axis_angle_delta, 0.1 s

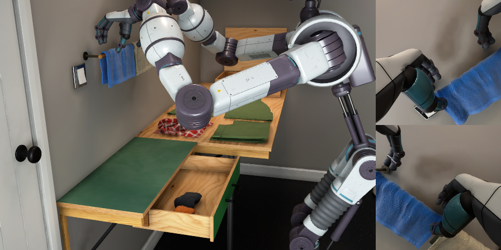R 845 -14 1299, 41 6 -91, 90 14 42, 52, tips 21 22 153, 30 94 155, 6 95 155. L 847 181 1304, 42 -7 -90, -89 14 -43, 52, tips 21 -22 153, 30 -94 155, 6 -94 155. Base. Camera 105 1658 1491, 27 -91 -31, -96 -28 -2

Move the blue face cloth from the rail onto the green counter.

right position: 0.3 0.0 -0.4; gripper: 5.2; thumb: 0.0 0.0 0.0; index: 0.0 0.0 0.0; middle: 0.0 0.0 0.0
left position: 0.3 0.0 -0.5; gripper: 5.2; thumb: 0.0 0.0 0.0; index: 0.0 0.0 0.0; middle: 0.0 0.0 0.0
base: 0.0 0.0 0.0
